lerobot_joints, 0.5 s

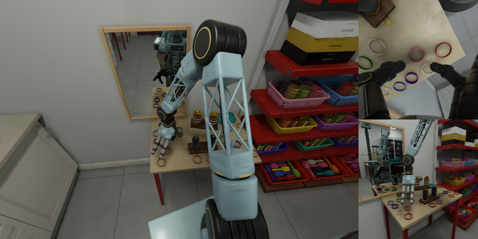R joints 16 41 23 118 -33 27 -94, 620 28 118, -2 1 -100, -58 82 2, 52, tips 0 -39 166, 30 122 160, 0 36 169, -30 122 160. Torso joints 542. Base. Camera 17 175 956, 66 -24 -71, -34 -94 0
{"j1.pos": 16.2, "j2.pos": 41.4, "j3.pos": 22.8, "j4.pos": 118.3, "j5.pos": -32.6, "j6.pos": 27.4, "j7.pos": -94.2, "grip.pos": 34, "thumb_x.pos": 0.0, "thumb_y.pos": -39.4, "thumb_z.pos": 166.4, "index_x.pos": 30.3, "index_y.pos": 121.7, "index_z.pos": 159.7, "middle_x.pos": 0.0, "middle_y.pos": 36.1, "middle_z.pos": 168.5, "ring_x.pos": -30.3, "ring_y.pos": 121.7, "ring_z.pos": 159.8, "t1.pos": 541.8, "forward.pos": 0.0, "left.pos": 0.0, "turn_left.pos": 0.0}

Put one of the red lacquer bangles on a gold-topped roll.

{"j1.pos": 2.8, "j2.pos": 44.9, "j3.pos": 15.2, "j4.pos": 123.1, "j5.pos": -36.3, "j6.pos": 16.9, "j7.pos": -82.0, "grip.pos": 38, "thumb_x.pos": 0.0, "thumb_y.pos": -41.7, "thumb_z.pos": 165.4, "index_x.pos": 30.3, "index_y.pos": 124.7, "index_z.pos": 156.7, "middle_x.pos": 0.0, "middle_y.pos": 39.5, "middle_z.pos": 167.8, "ring_x.pos": -30.3, "ring_y.pos": 124.7, "ring_z.pos": 156.8, "t1.pos": 541.8, "forward.pos": 0.1, "left.pos": 0.0, "turn_left.pos": 0.0}
